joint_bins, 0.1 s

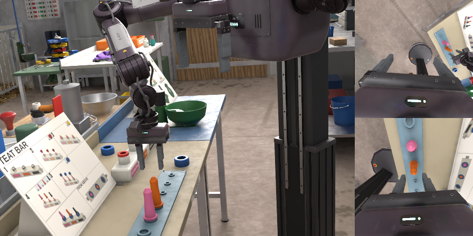R joints 81 42 -114 109 -63 -16 115, 382 -168 145, 0 0 -100, 64 -77 0, 44. L joints 140 34 -125 105 -77 38 152, 467 182 482, 0 0 -100, 0 -100 0, 110. Torso joints 900. Base. Camera 1075 862 639, -59 -76 -28, -77 63 -9

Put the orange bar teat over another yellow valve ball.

126 127 127 126 130 127 126 103 128 128 128 128 128 128 128 255 128 128 128 128
